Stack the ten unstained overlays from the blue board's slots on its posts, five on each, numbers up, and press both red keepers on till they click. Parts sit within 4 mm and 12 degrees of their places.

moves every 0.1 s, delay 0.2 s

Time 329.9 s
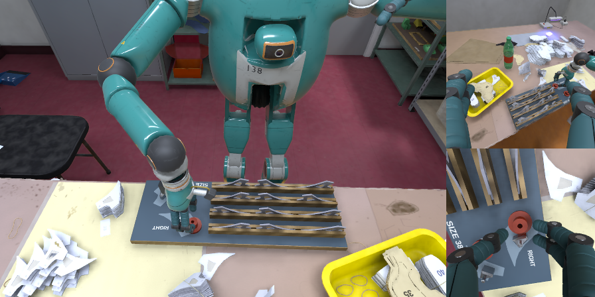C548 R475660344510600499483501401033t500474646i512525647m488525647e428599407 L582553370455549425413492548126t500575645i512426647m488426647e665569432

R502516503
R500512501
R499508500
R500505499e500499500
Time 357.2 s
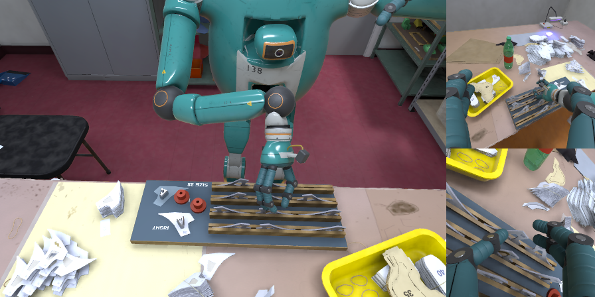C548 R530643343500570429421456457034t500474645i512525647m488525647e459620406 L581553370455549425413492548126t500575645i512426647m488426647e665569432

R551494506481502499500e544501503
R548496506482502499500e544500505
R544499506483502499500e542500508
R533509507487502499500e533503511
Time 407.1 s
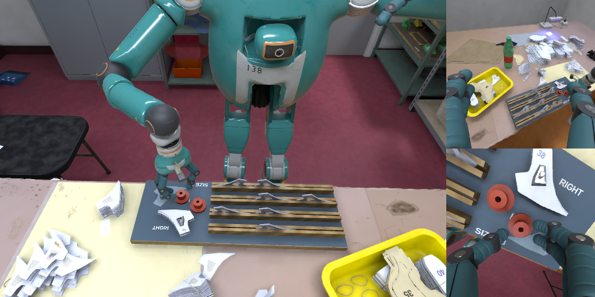C548 R466662366505600492412501453034t500474646i512525647m488525647e416614428 L582553370455549425413492548126t500575645i512426647m488426647e665569432

R500509500
R500506500
R500503500
hold
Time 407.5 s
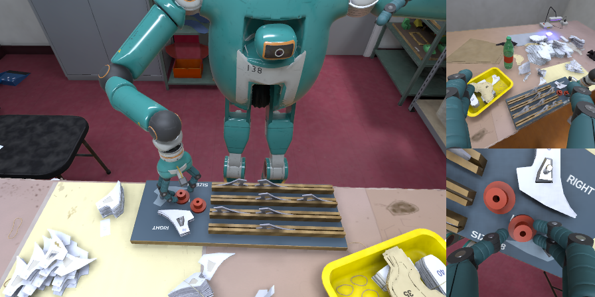C548 R467667366505600492412501453034t500474646i512525647m488525647e417616429 L581553370455549425413492548126t500575645i512426647m488426647e665569432

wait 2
R500499499t500509500i500491500m500491500
R499499499t500513500i500488500m500487500
Rt500513500i500487500m500487500
Rt500503499i500497499m500497499
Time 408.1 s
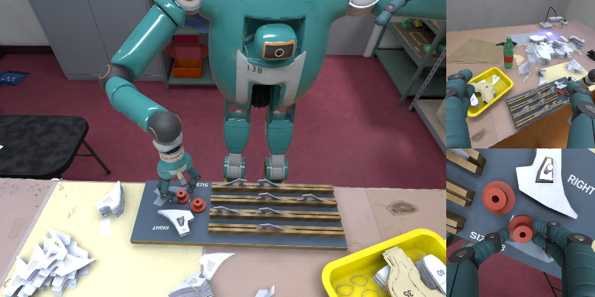C548 R467667366505600492412501453026t500478646i512522647m488522647e417616429 L582553370455549425413492548126t500575645i512426647m488426647e665569432

Rt500510494i500493496m500494496
Rt500518491i500488494m500488494
Rt500520490i500486494m500486494
Ri500486494m500486494
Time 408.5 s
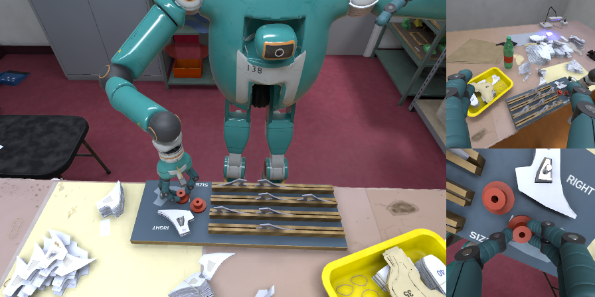C548 R466667366505600492412501453017t500483645i512517646m488517646e417616429 L582553370455549425413492548126t500575645i512426647m488426647e665569432

R500499500t500519491i500484494m500484494
R500497500
R500493500
R500486500
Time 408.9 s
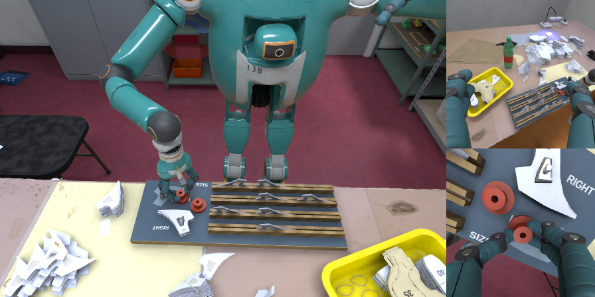C548 R466667366505600492412501453015t500484644i512516646m488516646e417616429 L581553370455549425413492548126t500575645i512426647m488426647e665569432

R501480499
R502478493
R502481486499500501500
R502487476
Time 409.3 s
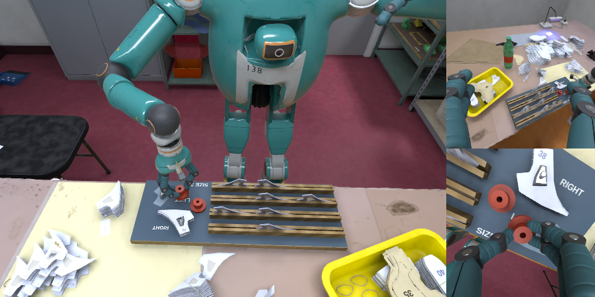C548 R467660366505600492412501452015t500484644i512516646m488516646e417614428 L581553370455549425413492548126t500575645i512426647m488426647e665569432

R503493469499500501500
R504497466499500502500
R503501468
R502504476
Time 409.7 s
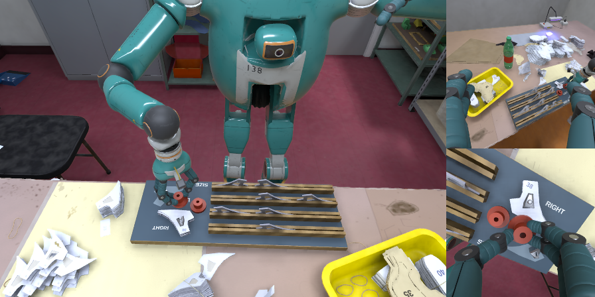C548 R468655354504600491412499452015t500484644i512516646m488516646e421611420 L581553370455549425413492548126t500575645i512426647m488426647e665569432

R501507486499500501500
R501506493
R500505498
hold
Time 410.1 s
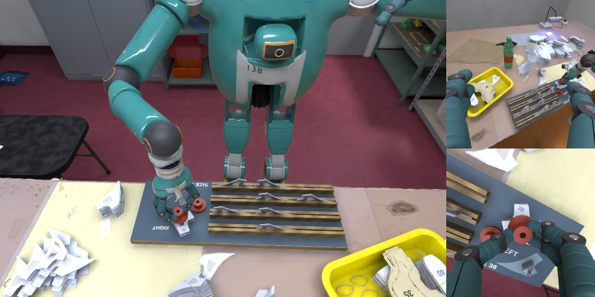C548 R468658345502600490412497452015t500484644i512516646m488516646e427609414 L581553370455549425413492548126t500575645i512426647m488426647e665569432

hold
R500500500
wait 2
R501502501502500500500
R501503502504500501500
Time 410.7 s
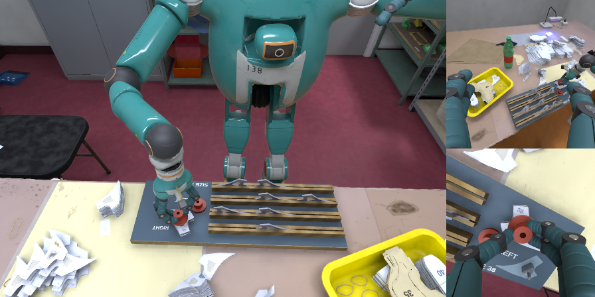C548 R468658345502599490412497452015t500484644i512516646m488516646e427610414 L582553370455549425413492548126t500575645i512426647m488426647e665569432

R501504501
R501504500
R500504500501500500500
R500504500
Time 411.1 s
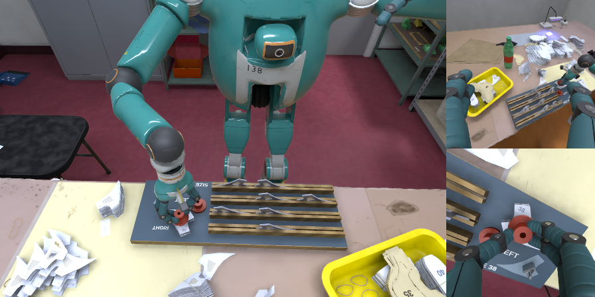C548 R469660346501600493412498452015t500484644i512516646m488516646e429610413 L582553370455549425413492548126t500575645i512426647m488426647e665569432

R500506500
R500508501
hold
R500502500
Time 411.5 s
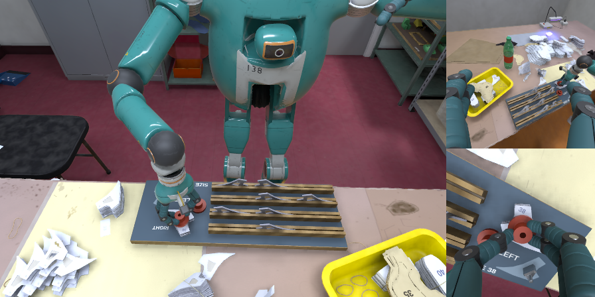C548 R469662346501600494412498452015t500484644i512516646m488516646e429610413 L582553370455549425413492548126t500575645i512426647m488426647e665569432

hold
hold
Rt500514494i500487495m500488496
Rt500505499i500496499m500496499
Rt500499500i500501500m500501500
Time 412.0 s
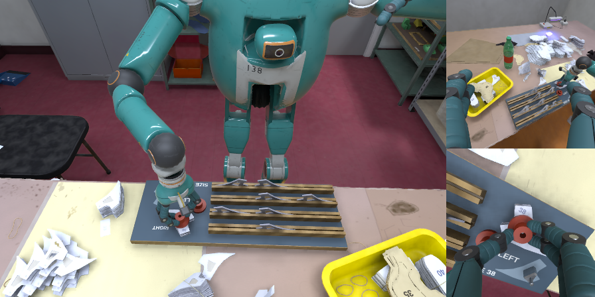C548 R469663346501600494412498452015t500484644i512516646m488516646e430611413 L582553370455549425413492548126t500575645i512426647m488426647e665569432

R500500500t500498500i500502500m500502500
Rt500497500i500503500m500503500
Rt500496500i500504500m500504500
Rt500493500i500507500m500506500
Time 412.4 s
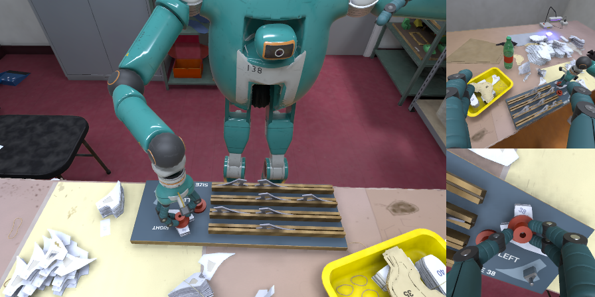C548 R469663346501600494412498452020t500482645i512518646m488519647e430611413 L582553370455549425413492548126t500575645i512426647m488426647e665569432

Ri500505500
hold
hold
hold
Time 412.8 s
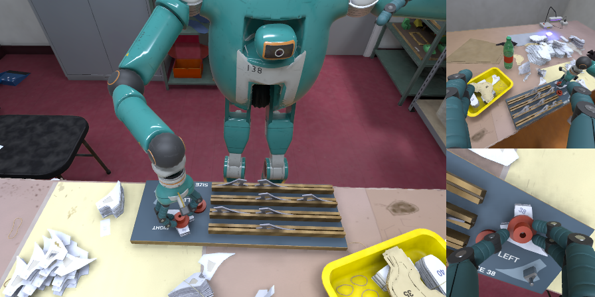C548 R469663346501600494412498452032t500475645i512524646m488524647e430611413 L581553370455549425413492548126t500575645i512426647m488426647e665569432

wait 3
R500497500 Lt500492500i500509500m500509500
R500492500499501500500 Lt500488500i500512500m500512500
R499483502496502499500 Lt500489500i500511500m500511500
R497475505494503499500 Lt500491500i500511500m500511500
R493467509491505499500e478492512 Lt500493500i500511500m500511500
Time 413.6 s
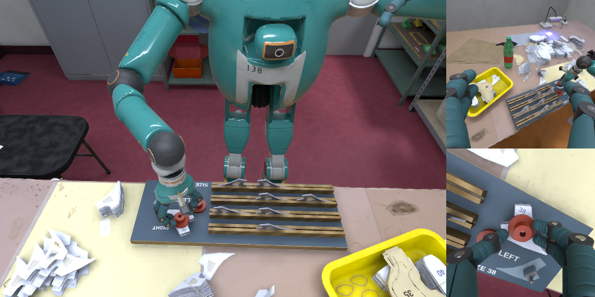C548 R469662346501600494412498453033t500474645i512525646m488525647e429611413 L582553370455549425413492548117t500568646i512434647m488434647e665569432

R489462513488506499500 Lt500494500i500511500m500511500
R484464520486507498500 Lt500494500i500511500m500511500
R479470526486507498500 Lt500494500i500511500m500511500
R473476531486508498500 Lt500493500i500511500m500511500
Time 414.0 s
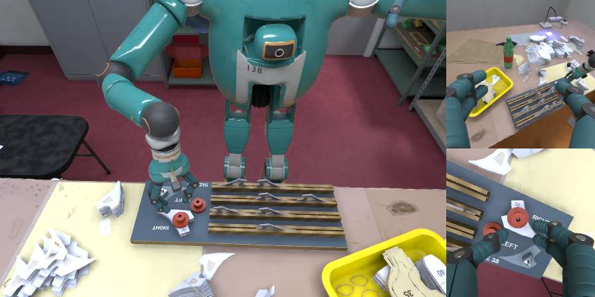C548 R466648349501598480409493460033t500474645i512525646m488525647e421608418 L582553370455549425413492548094t500558646i512447647m488447647e665569432

R471480534485508498500 Lt500492500i500511500m500511500
R473485532487507498500 Lt500491500i500512500m500512500
R477488527489505499500 Lt500491500i500512500m500512500
R484491519492504499500 Lt500491500i500512500m500512500
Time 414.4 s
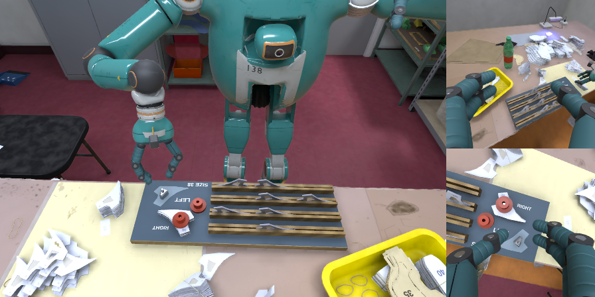C548 R455637361500591459404488473033t500474645i512525646m488525647e406607437 L581553370455549426413492548074t500550646i512459647m488459647e665569432

R490494512495502500500 Lt500491500i500506500m500506500
R495497505498501500500 Lt500489500i500506500m500506500
Lt500488500
Lt500497499i500504499m500504499
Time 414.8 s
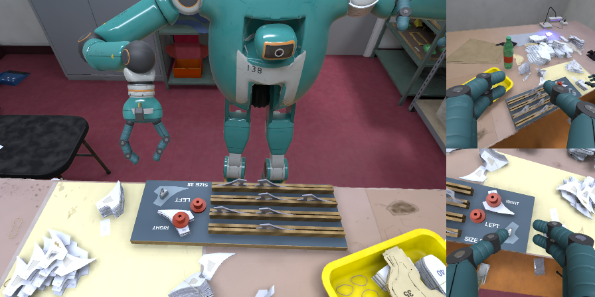C548 R447632370499585447403487481033t500474645i512525646m488525647e399604452 L581553370455549425413492548050t500540646i512472647m488472647e665569432

Lt500489497i500510497m500510497
Lt500497499i500501499m500501499
Lt500490498i500505499m500505499 B500498500
Lt500500501i500495501m500495501 B499494500
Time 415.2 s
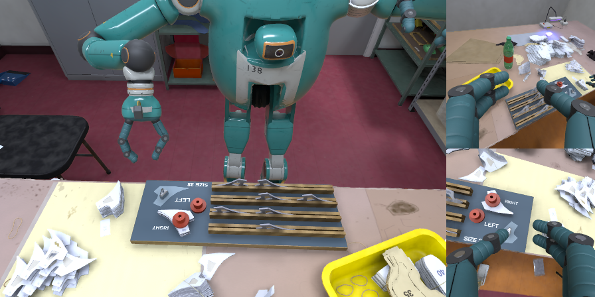C548 R447632370498585447403487481033t500474645i512525646m488525647e398604453 L581553370455549425413492548031t500528645i512479645m488479645e665569432

Li500496501m500496501 B499490500
B499485500
B498481500
B497478501
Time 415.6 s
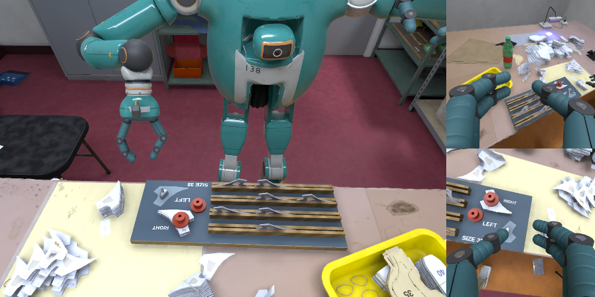C548 R445632371498585447403486481033t500474645i512525646m488525647e396604453 L580553370455549425413492548030t500525645i512477646m488477646e663569432

B497475501
B497472500
B497469500
B497467501
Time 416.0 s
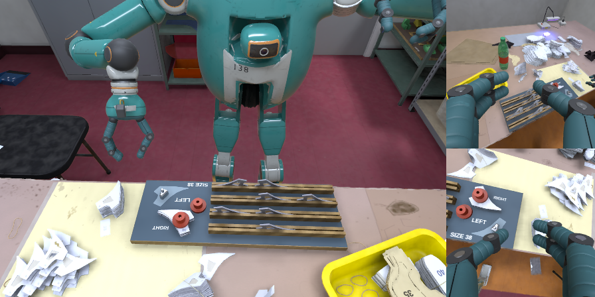C548 R436632372498585447403487481033t500474645i512525646m488525647e387604454 L570553372455549425413492548033t500526645i512476646m488476646e654569434

B497465501
B496463500
B496462500
B496462501
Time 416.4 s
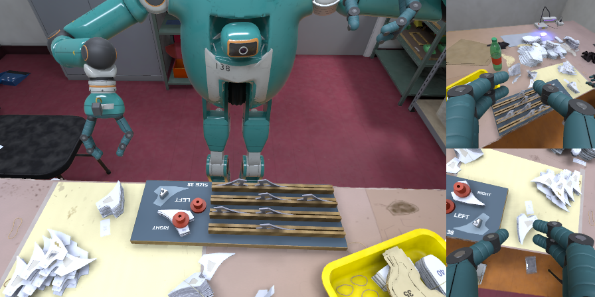C548 R422632374499585447403487481033t500474645i512525646m488525647e373604456 L556553374455549425412492548033t500526645i512476646m488476646e639569436

B496462501
B496463500
B496464500
B496464501
